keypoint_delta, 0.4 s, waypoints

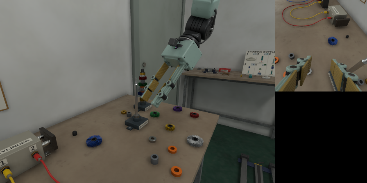R 52 191 524, -58 76 -31, -50 -3 87, 56. Camera 351, -1 30 95, 100 2 0

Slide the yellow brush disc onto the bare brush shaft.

R553548468431489575514490595
